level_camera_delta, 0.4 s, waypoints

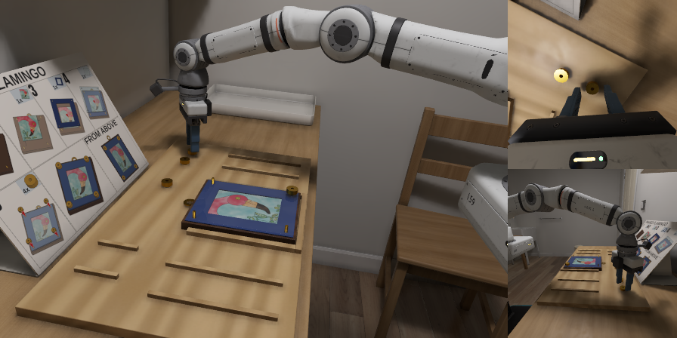R -128 396 936, 1 100 0, -34 0 94, 40. Camera 444, 3 44 90, 100 -8 0

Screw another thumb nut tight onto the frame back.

R500515500500500500500
